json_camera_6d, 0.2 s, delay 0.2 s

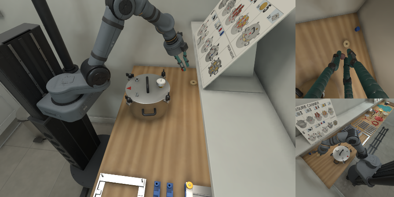R 217 -190 960, 47 52 71, 83 -52 -17, 24. Base. Camera 712, -4 -70 -72
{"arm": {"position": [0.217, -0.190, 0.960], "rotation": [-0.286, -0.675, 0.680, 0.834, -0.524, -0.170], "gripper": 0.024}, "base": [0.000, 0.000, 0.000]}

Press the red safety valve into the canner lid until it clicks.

{"arm": {"position": [0.111, -0.209, 0.903], "rotation": [-0.609, -0.552, 0.570, 0.701, -0.711, 0.061], "gripper": 0.017}, "base": [0.000, 0.000, 0.000]}
